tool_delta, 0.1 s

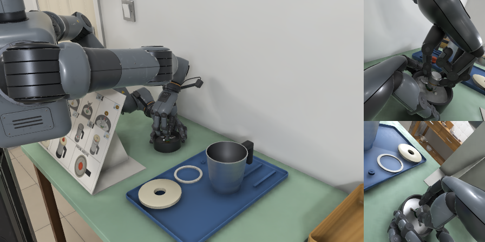R -69 556 1017, 1 100 -1, -56 0 -83, 16, tips 13 30 123, 25 60 124, 6 66 125, -14 43 56. L -73 595 1033, 1 56 -83, -99 9 4, 93, tips 16 9 123, 29 -102 124, 6 -99 126, -14 -42 56. Base. Camera 618, -2 45 89, 100 4 0

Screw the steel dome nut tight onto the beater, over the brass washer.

R498500501500499514485t508537482i499483493m500478491r500500500 L500498501501500500485t502473503i499512503m500505500r500500500 B500500500
